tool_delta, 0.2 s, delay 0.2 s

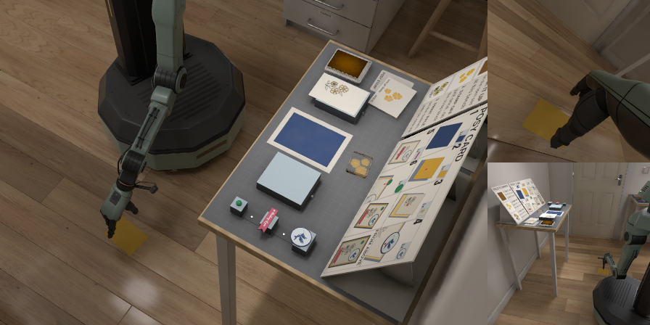R -423 1968 1028, 0 100 0, -64 0 -77, 73, tips 20 -7 149, 20 118 151, 8 52 90, -13 48 80. Base. Camera 2079, 0 84 55, 100 -1 0

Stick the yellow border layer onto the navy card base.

R500500506500500500497t500502500i500500499m499500499r500500500 B500500500
